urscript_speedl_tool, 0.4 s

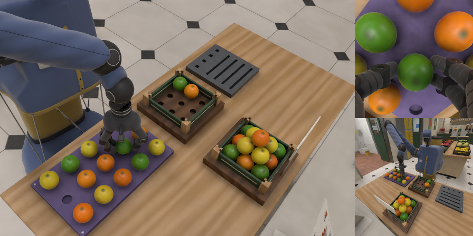R -102 906 613, 0 100 -1, -100 0 -1, 45, tips 0 -34 176, 15 33 178, -15 34 178. Base. Camera 945, 6 77 63, 100 -8 0

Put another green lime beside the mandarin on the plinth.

speedl(in_tool([-0.080, -0.099, -0.144, 0.13, -0.02, -0.17]), a=5)
rq_move(205)
set_thumb([0.000, 0.000, 0.000])
set_index([0.000, 0.000, 0.000])
set_middle([0.000, 0.000, 0.000])
set_base([0.000, 0.000, 0.000])
